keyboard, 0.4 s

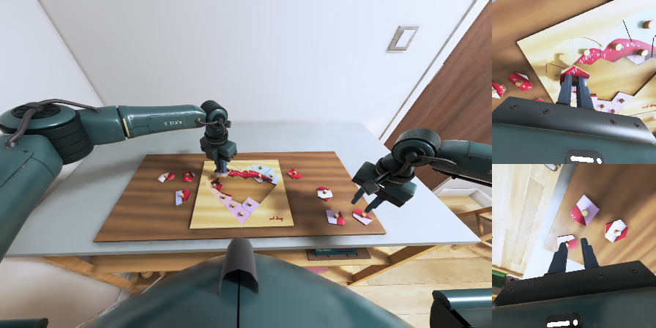R 334 412 257, -1 100 1, -69 -1 73, 27. L -88 423 411, 0 100 1, 86 0 -50, 11. Base. Camera 499, 0 70 71, 100 0 0

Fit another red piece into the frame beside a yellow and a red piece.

R> d27 f10 s3 q2 L> d12 f9 s9 q16 x11
